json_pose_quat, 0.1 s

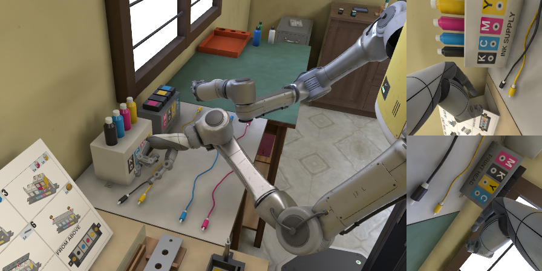R 661 -342 118, 37 -91 -18, 88 41 -26, 12, tips 15 31 134, 17 70 135, 6 47 80, -11 44 71. L 709 170 105, 33 72 -62, -94 27 -19, 12, tips 15 -31 134, 17 -70 135, 7 -47 80, -11 -43 71. Base. Camera 451 813 727, 14 -80 -58, -98 -20 4
{"right": {"position": [0.661, -0.342, 0.118], "rotation": [0.479, 0.341, 0.689, -0.425], "gripper": 0.012, "thumb": [0.015, 0.031, 0.134], "index": [0.017, 0.070, 0.135], "middle": [0.006, 0.047, 0.080], "ring": [-0.011, 0.044, 0.071]}, "left": {"position": [0.709, 0.170, 0.105], "rotation": [0.394, -0.572, 0.693, 0.192], "gripper": 0.012, "thumb": [0.015, -0.031, 0.134], "index": [0.017, -0.070, 0.135], "middle": [0.007, -0.047, 0.080], "ring": [-0.011, -0.043, 0.071]}, "base": [0.000, 0.000, 0.000]}

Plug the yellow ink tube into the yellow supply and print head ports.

{"right": {"position": [0.665, -0.344, 0.093], "rotation": [0.417, 0.470, 0.665, -0.404], "thumb": [0.016, 0.031, 0.134], "index": [0.016, 0.071, 0.136]}, "left": {"position": [0.715, 0.163, 0.085], "rotation": [0.378, -0.579, 0.683, 0.236], "gripper": 0.011, "ring": [-0.011, -0.044, 0.071]}}
